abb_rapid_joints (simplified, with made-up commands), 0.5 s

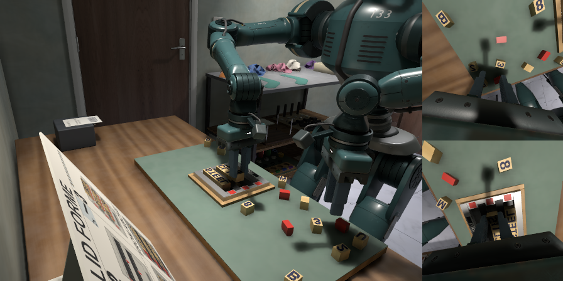R joints 86 11 -105 82 -91 73 -21, 464 1 72, -1 2 -100, 100 4 -1, 23. L joints 96 54 -113 113 -94 72 23, 413 234 104, 0 0 -100, -58 -81 0, 32. Torso joints 438. Base. Camera 868 521 423, -48 -79 -39, -86 51 4
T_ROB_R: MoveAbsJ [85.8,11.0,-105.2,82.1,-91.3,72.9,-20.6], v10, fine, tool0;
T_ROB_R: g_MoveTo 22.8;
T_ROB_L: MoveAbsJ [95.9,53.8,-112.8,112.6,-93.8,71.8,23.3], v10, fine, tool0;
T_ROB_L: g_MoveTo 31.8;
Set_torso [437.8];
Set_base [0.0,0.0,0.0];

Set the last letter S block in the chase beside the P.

T_ROB_R: MoveAbsJ [84.4,10.8,-106.0,81.2,-92.4,71.6,-20.9], v30, fine, tool0;
T_ROB_R: g_MoveTo 13.8;
